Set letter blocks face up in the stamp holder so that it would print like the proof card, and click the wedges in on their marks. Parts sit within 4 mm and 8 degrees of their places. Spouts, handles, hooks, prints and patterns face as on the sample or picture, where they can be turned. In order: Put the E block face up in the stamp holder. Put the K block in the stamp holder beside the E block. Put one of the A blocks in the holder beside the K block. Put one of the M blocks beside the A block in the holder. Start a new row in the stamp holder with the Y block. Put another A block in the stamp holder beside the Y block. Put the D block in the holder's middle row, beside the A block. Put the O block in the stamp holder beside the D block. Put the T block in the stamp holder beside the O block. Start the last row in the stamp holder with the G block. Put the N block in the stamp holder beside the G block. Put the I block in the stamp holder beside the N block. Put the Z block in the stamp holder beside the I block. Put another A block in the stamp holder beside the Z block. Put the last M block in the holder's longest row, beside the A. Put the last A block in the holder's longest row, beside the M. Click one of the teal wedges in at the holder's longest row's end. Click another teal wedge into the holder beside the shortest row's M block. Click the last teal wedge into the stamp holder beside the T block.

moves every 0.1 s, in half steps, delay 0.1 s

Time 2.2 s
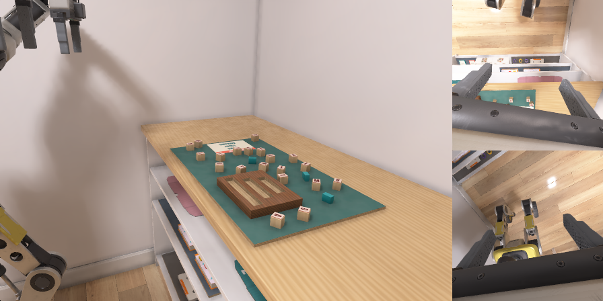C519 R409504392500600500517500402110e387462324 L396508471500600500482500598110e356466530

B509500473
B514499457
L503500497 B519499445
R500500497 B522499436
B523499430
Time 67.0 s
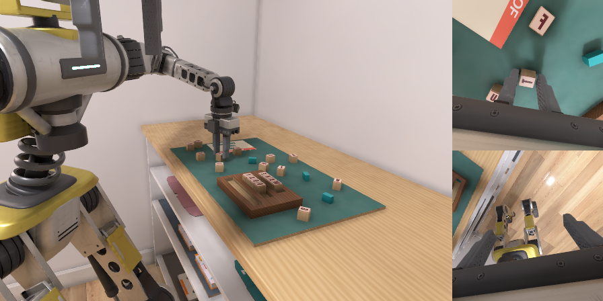C519 R472504342500600500473500404110e424462290 L498585480500600500571500429030e444515525

hold
hold
hold
L501494501
L501484501
L500472500
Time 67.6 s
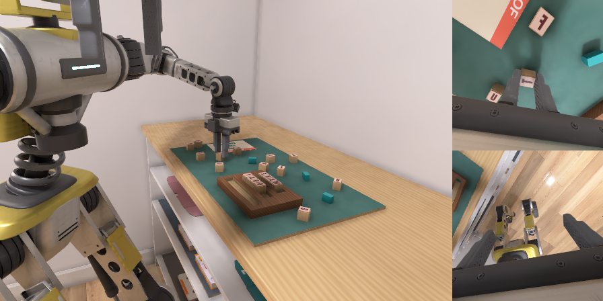C519 R472504342500600500473500404110e424462290 L499584481500600500571500429023e444515525

L499462499
L503456492500506500500
L509458478500516500500
L519468452500538500500
L532480420500566500500
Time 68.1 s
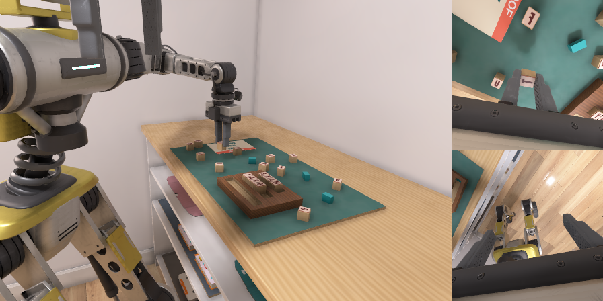C519 R472504342500600500473500404110e424462290 L500574475500600500560500420023e448514525

L542492395500586500500
L546498380499596501500
L549500374499602501500e640462427
L549500374500604500500
L549500374499602499500
